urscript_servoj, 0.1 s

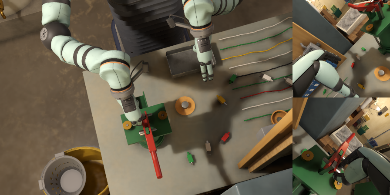R joints 73 35 -32 78 72 -107 73, 662 -162 258, 0 0 -100, 100 -1 0, 4, tips 12 28 104, 13 50 105, 5 38 53. L joints 63 14 -18 101 78 -151 100, 558 69 267, 0 0 -100, -100 0 0, 81, tips 13 10 103, 18 -89 104, 3 -90 105. Torso joints 246. Base. Camera 970 -117 1303, -33 0 -94, 26 96 -9
servoj([1.2734, 0.6032, -0.5519, 1.3563, 1.2651, -1.8747, 1.2658]) # right
rq_move(243) # right
set_thumb([0.012, 0.028, 0.104]) # right
set_index([0.013, 0.050, 0.105]) # right
set_middle([0.005, 0.038, 0.053]) # right
servoj([1.0948, 0.2434, -0.3117, 1.7702, 1.3569, -2.6360, 1.7445]) # left
rq_move(0) # left
set_thumb([0.013, 0.010, 0.103]) # left
set_index([0.018, -0.089, 0.104]) # left
set_middle([0.003, -0.090, 0.105]) # left
set_torso([0.246])
set_base([0.000, 0.000, 0.0000])

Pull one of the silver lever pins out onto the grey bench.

servoj([1.2622, 0.6225, -0.5404, 1.3643, 1.2731, -1.8698, 1.2486]) # right
rq_move(255) # right
set_thumb([0.014, 0.041, 0.099]) # right
set_index([0.015, 0.038, 0.100]) # right
servoj([1.0957, 0.2423, -0.3124, 1.7703, 1.3576, -2.6381, 1.7464]) # left
